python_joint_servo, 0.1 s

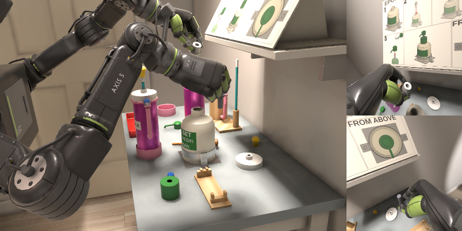R joints 79 48 -45 102 49 -84 99, 607 -237 265, 51 54 -67, 73 -68 0, 1, tips 15 36 125, 16 57 126, 7 45 63, -10 43 55, -22 42 51. L joints 119 -2 -84 63 60 -93 103, 600 -64 346, 43 -23 -87, -78 -58 -22, 8, tips 17 -30 124, 17 -62 125, 7 -46 62, -10 -43 56, -22 -42 51. Torso joints 239. Base. Camera 382 -857 446, 17 92 -34, 98 -20 -5
right.servo_j([1.385, 0.835, -0.792, 1.781, 0.862, -1.465, 1.730])
right.gripper.move(0.001)
right.move_thumb(0.015, 0.036, 0.125)
right.move_index(0.016, 0.057, 0.126)
right.move_middle(0.007, 0.045, 0.063)
right.move_ring(-0.010, 0.043, 0.055)
right.move_little(-0.022, 0.042, 0.051)
left.servo_j([2.085, -0.031, -1.465, 1.096, 1.046, -1.618, 1.793])
left.gripper.move(0.008)
left.move_thumb(0.017, -0.030, 0.124)
left.move_index(0.017, -0.062, 0.125)
left.move_middle(0.007, -0.046, 0.062)
left.move_ring(-0.010, -0.043, 0.056)
left.move_little(-0.022, -0.042, 0.051)
torso.move(0.239)
base.move(0.000, 0.000, 0.000)

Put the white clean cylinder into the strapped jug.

right.servo_j([1.385, 0.834, -0.792, 1.781, 0.861, -1.466, 1.730])
right.gripper.move(0.000)
right.move_thumb(0.017, 0.047, 0.121)
right.move_index(0.018, 0.046, 0.122)
right.move_middle(0.007, 0.045, 0.064)
right.move_ring(-0.010, 0.044, 0.055)
right.move_little(-0.021, 0.042, 0.051)
left.servo_j([2.057, 0.033, -1.426, 1.162, 1.056, -1.560, 1.791])
left.gripper.move(0.000)
left.move_thumb(0.020, -0.050, 0.117)
left.move_index(0.019, -0.042, 0.117)
left.move_middle(0.007, -0.045, 0.063)
left.move_little(-0.021, -0.042, 0.051)
